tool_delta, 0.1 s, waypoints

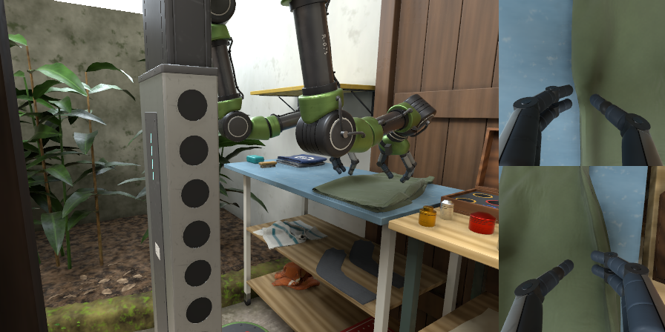R 482 205 963, 30 91 27, 68 0 -74, 25, tips 0 -21 146, 12 21 147, -12 21 147. L 361 215 1106, 23 97 13, 49 0 -87, 25, tips 0 20 145, 12 -21 146, -12 -21 146. Base. Camera 1073, 0 18 98, 100 0 0

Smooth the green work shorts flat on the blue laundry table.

R490505524501496498489t500503499i500497499m500498499 L492503519499496499490t500491498i500507499m500507499 B500500500
